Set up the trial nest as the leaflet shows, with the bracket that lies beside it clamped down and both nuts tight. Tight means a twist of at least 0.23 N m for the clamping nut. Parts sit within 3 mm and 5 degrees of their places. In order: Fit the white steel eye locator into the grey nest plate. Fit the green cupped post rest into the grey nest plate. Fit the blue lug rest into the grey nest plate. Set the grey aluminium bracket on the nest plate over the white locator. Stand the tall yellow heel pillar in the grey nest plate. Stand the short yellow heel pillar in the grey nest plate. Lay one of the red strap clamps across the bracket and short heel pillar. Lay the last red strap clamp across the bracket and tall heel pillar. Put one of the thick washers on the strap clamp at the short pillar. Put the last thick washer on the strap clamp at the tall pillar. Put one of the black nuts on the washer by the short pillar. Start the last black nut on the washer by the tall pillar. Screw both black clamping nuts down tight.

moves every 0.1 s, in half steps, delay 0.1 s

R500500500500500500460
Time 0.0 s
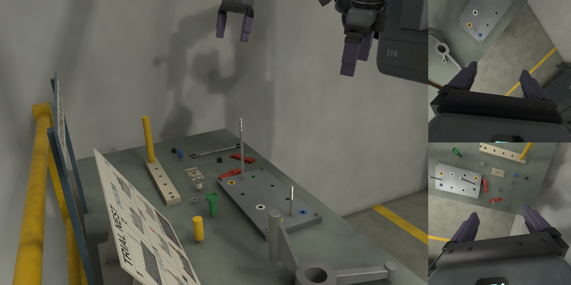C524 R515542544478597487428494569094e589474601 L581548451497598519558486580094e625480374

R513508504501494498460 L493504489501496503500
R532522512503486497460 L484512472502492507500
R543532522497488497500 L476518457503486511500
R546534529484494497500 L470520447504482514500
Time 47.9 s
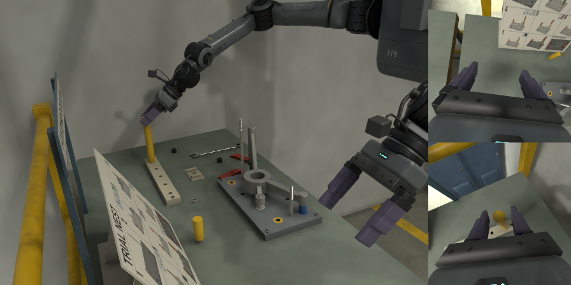C524 R436604535426566490487500599047e544527583 L548589363436575483475500597092e660521346

hold
R500500500500500500461
hold
hold
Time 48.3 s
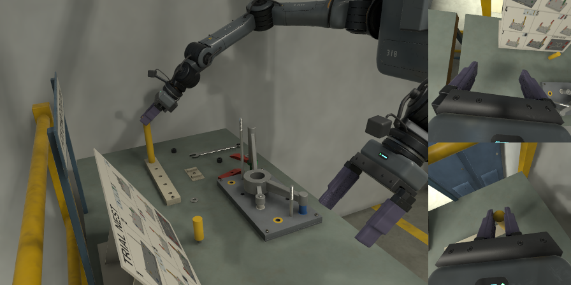C524 R436604535426566490487500599023e544527583 L548589363436575483475500597092e660521346

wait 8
R500482500
R503462499
R508446494
R524444484500498500500e512468516 L498500499
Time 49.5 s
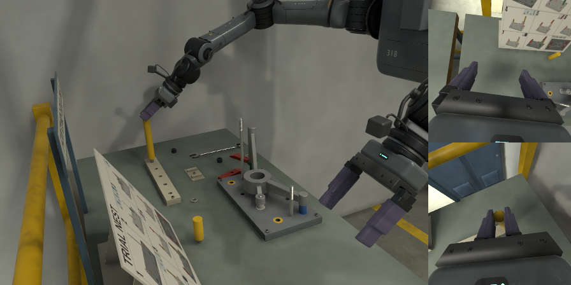C524 R437599535426566490487500599023e544525584 L548589363436575483475500597092e660521346

R552462466500494500500
R579486449500492500500
R591500442500490500500
R590500440500490500500
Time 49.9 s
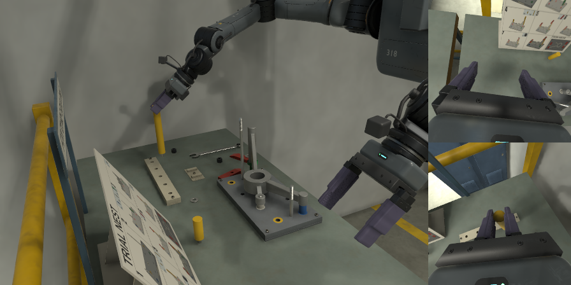C524 R450592527426566487482500598023e548521589 L548590363436575483475500597092e660521346

R588498439500490500500
R589498442500490500500
R591498442498490499500e500490500
R592498441498490499500
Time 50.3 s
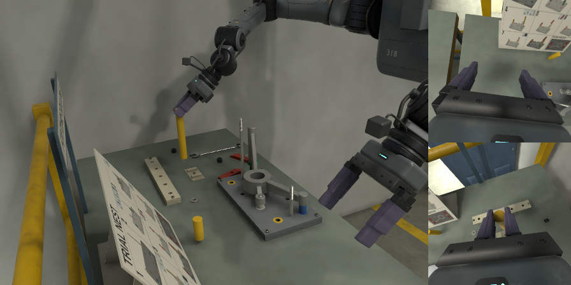C524 R470592514427566481475500597023e550521593 L548589363436575483475500597092e660521346

R590500440500490500500
R590500440500490500500
R590498440500490500500 L500500500
R587500443500490500500e477486459
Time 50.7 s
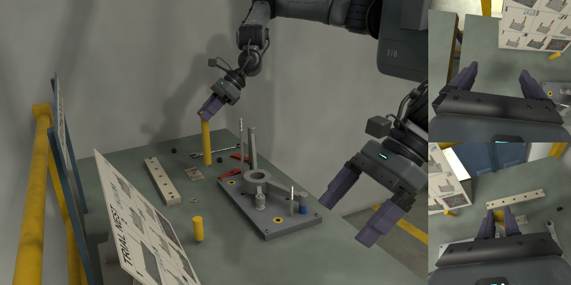C524 R491592501429566476467500595023e549519590 L548589363436575483475500597092e660521346

R576508450500492500500
R562516461500494500500
R537524476
R513528492
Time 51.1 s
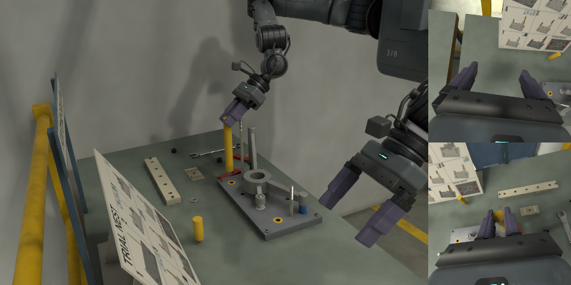C524 R506594491430566472462500593023e544517581 L548590363436575483475500597092e660521346

R501518498
R499506502
hold
hold
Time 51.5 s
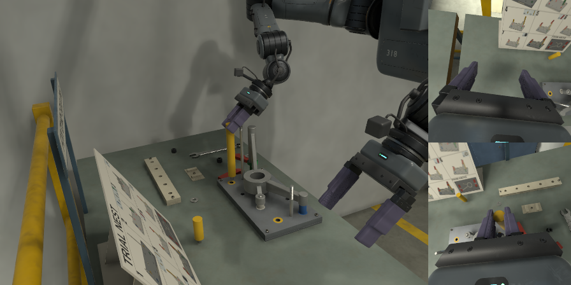C524 R507598491430566472462500593023e542519579 L548589363436575483475500597092e660521346

R497504497
R494510494
R495512496
R498508499
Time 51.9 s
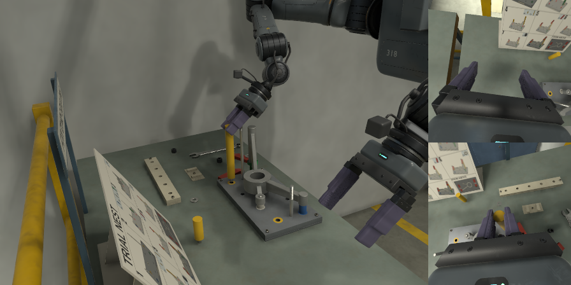C524 R506599490430566472462500593023e542520579 L548590363436575483475500597092e660521346

R500506500
R500506500
hold
hold
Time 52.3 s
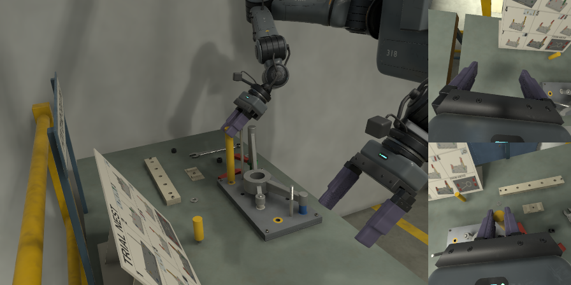C524 R506601490431566472462500593023e542521579 L548590363436575483475500597092e660521346

hold
R500510500
R500518500
R500514500
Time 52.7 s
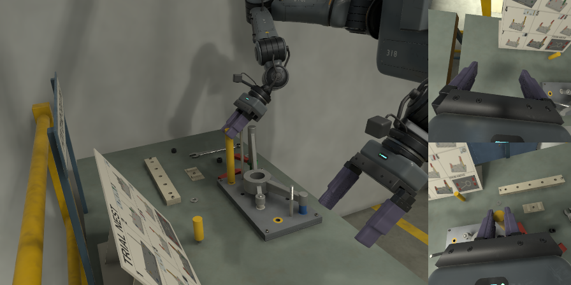C524 R506603490430566472462500593023e542522579 L548590363436575483475500597092e660521346

hold
hold
R500500500500500500513
hold
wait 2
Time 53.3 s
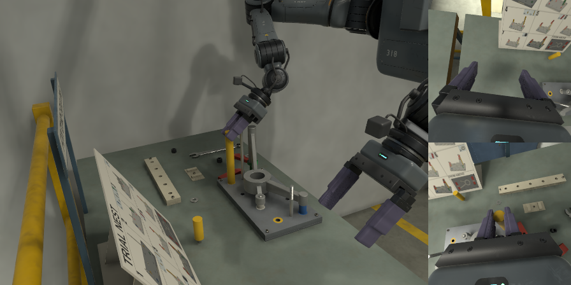C524 R506604490430566472462500593023e542523579 L548590363436575483475500597092e660521346

hold
hold
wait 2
R503478503
R506454502500500500512e504472501
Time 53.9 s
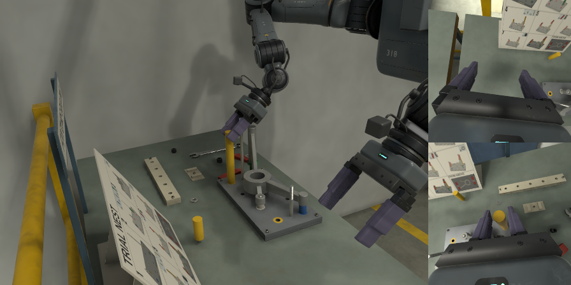C524 R506604490430566472462500593036e542523579 L548590363436575483475500597092e660521346

R508434500e505458497
R507430492500496500500e506458495 Le496494499
R493470460502488501500
R477518426502480501500
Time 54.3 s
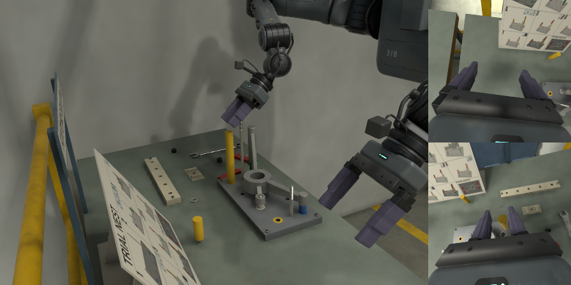C524 R508591489431566470461500592044e543515579 L548590363436575483475500597092e660521346

R470544407500478500500
R470548407498476499500
R472548409498476499500
R471548411500476500500e481526440
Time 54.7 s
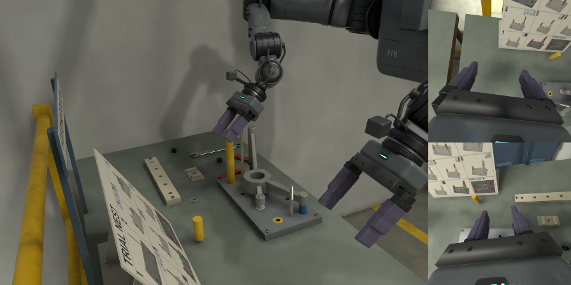C524 R502598471436566460447500585048e538520569 L548589363436575483475500597092e660521346

R472548409499476502500e483526434
R472548409497476501500e485530433
R473550412498476499500e490534432
R472548414498476499500e495532429
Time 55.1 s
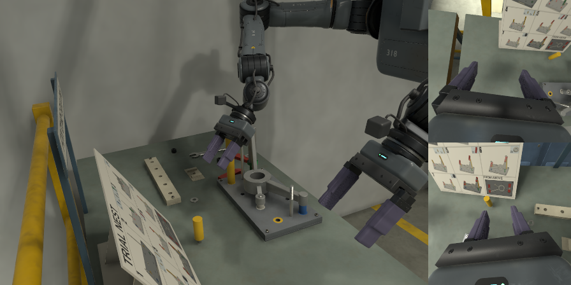C524 R495608451444566450433500574048e535526554 L548590363436575483475500597092e660521346

R474546423497480501500
R478540437499484502500
R484534457500488500500
R489526476
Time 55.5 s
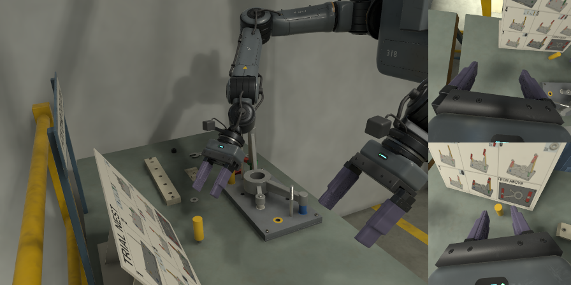C524 R490618434453566442422500563048e534533539 L548589363436575483475500597092e660521346

R494514492
R499504497
hold
hold
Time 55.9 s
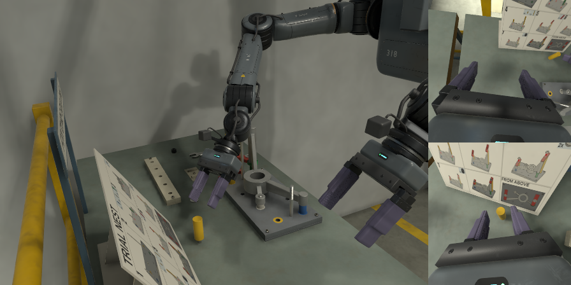C524 R488622431454566440421500561048e535536536 L548589363436575483475500597092e660521346

R495514494
R491528489
R490530486
R488528486
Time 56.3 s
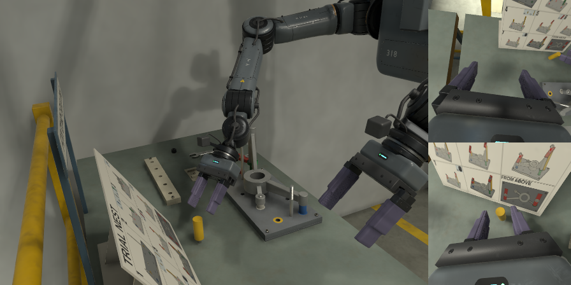C524 R487626429454566440421500561048e535538534 L548590363436575483475500597092e660521346

R489528488
R491526489
R491524489
R493520489
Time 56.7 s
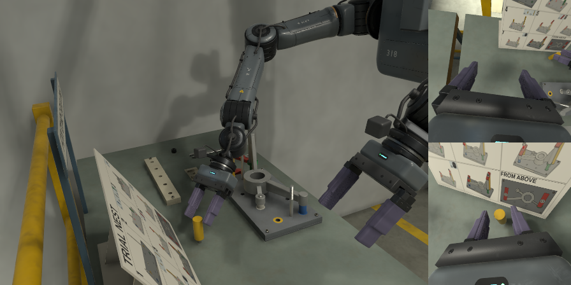C524 R485632426454566440421500561048e537543529 L548590363436575483475500597092e660521346

R495512494
R498502499
hold
R500500500500500500460
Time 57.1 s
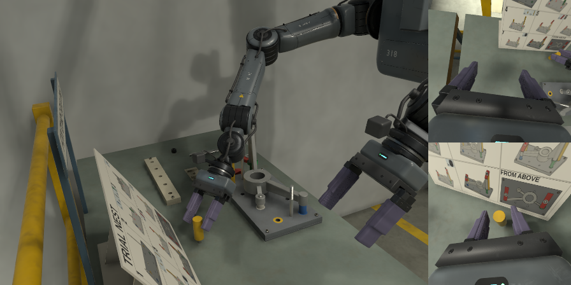C524 R484634425454566440421500561048e538546526 L548589363436575483475500597092e660521346

R500500500500500500460
R502500501500500500460
R500500500500500500460
R500500500500500500472
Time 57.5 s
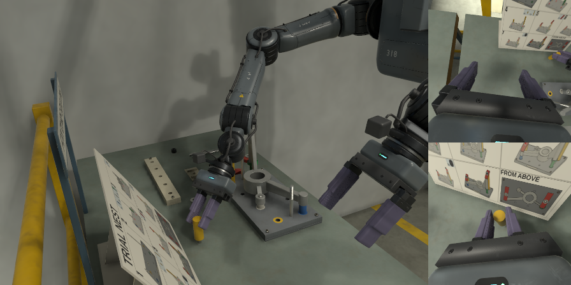C524 R484634425454566440421500561023e538546527 L548590363436575483475500597092e660521346

hold
R500500500
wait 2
R500476500
R506454502500502500500
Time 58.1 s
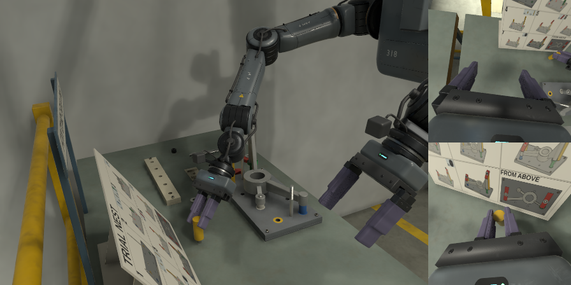C524 R484634425454566440421500561022e538546526 L548590363436575483475500597092e660521346

R532444510500512500500
R567450519500522500500e491462531
R593466525500526500500e496476520
R601482525500528500500e497492510
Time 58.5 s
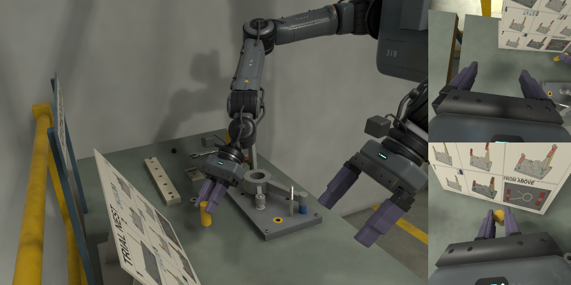C524 R492623428449566444426500568022e535538532 L548589363436575483475500597092e660521346

R603494526500530500500
R605498526500532500500
R601500525500530500500
R593502525502528501500
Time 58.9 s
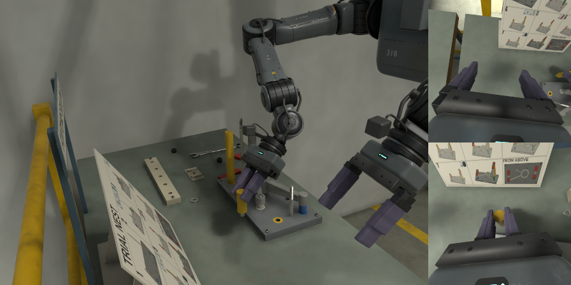C524 R514620434438566457443501582022e536541532 L548590363436575483475500597092e660520346

R572504518502522501500
R549506511500514500500
R536510507500510500500e521540467
R542512500498508499500e510464426
